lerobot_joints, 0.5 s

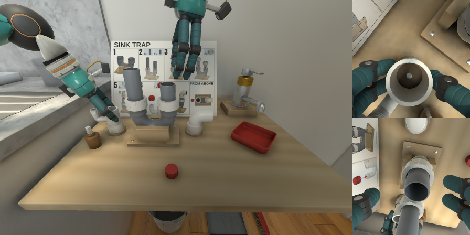R joints 90 33 -57 82 -96 92 53, 520 -1 209, 8 18 -98, -97 -21 -12, 69, tips 0 -44 145, 12 43 146, -12 43 147. L joints 67 63 -64 94 -94 58 -103, 537 203 65, 23 -34 -91, -82 -57 1, 33, tips 0 25 145, 12 -24 146, -12 -26 146. Torso joints 478. Base. Head 1 31. Camera 198 1 256, 86 1 -51, 1 -100 0
{"right_j1.pos": 90.2, "right_j2.pos": 33.3, "right_j3.pos": -57.0, "right_j4.pos": 81.7, "right_j5.pos": -96.2, "right_j6.pos": 91.7, "right_j7.pos": 52.6, "right_grip.pos": 55, "right_thumb_x.pos": 0.0, "right_thumb_y.pos": -43.7, "right_thumb_z.pos": 145.2, "right_index_x.pos": 11.5, "right_index_y.pos": 42.7, "right_index_z.pos": 146.5, "right_middle_x.pos": -11.5, "right_middle_y.pos": 42.9, "right_middle_z.pos": 146.7, "left_j1.pos": 66.6, "left_j2.pos": 63.2, "left_j3.pos": -63.5, "left_j4.pos": 94.0, "left_j5.pos": -93.8, "left_j6.pos": 57.6, "left_j7.pos": -102.6, "left_grip.pos": 26, "left_thumb_x.pos": 0.0, "left_thumb_y.pos": 24.6, "left_thumb_z.pos": 144.6, "left_index_x.pos": 11.5, "left_index_y.pos": -24.2, "left_index_z.pos": 145.9, "left_middle_x.pos": -11.5, "left_middle_y.pos": -26.4, "left_middle_z.pos": 146.2, "t1.pos": 478.1, "forward.pos": 0.0, "left.pos": 0.0, "turn_left.pos": 0.0, "pan.pos": 0.5, "tilt.pos": 30.6}

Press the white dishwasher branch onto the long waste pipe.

{"right_j1.pos": 85.1, "right_j2.pos": 41.1, "right_j3.pos": -54.6, "right_j4.pos": 88.7, "right_j5.pos": -95.7, "right_j6.pos": 84.2, "right_j7.pos": 10.8, "right_grip.pos": 56, "right_thumb_x.pos": 0.0, "right_thumb_y.pos": -43.8, "right_thumb_z.pos": 145.2, "right_index_x.pos": 11.5, "right_index_y.pos": 43.0, "right_index_z.pos": 146.5, "right_middle_x.pos": -11.5, "right_middle_y.pos": 43.2, "right_middle_z.pos": 146.7, "left_j1.pos": 69.9, "left_j2.pos": 67.3, "left_j3.pos": -61.0, "left_j4.pos": 99.2, "left_j5.pos": -90.8, "left_j6.pos": 62.1, "left_j7.pos": -99.8, "left_grip.pos": 14, "left_thumb_x.pos": 0.0, "left_thumb_y.pos": 1.4, "left_thumb_z.pos": 135.1, "left_index_x.pos": 11.5, "left_index_y.pos": -6.7, "left_index_z.pos": 140.0, "left_middle_x.pos": -11.5, "left_middle_y.pos": -4.5, "left_middle_z.pos": 139.2, "t1.pos": 478.2, "forward.pos": 0.0, "left.pos": -0.1, "turn_left.pos": 0.0, "pan.pos": 0.5, "tilt.pos": 30.6}
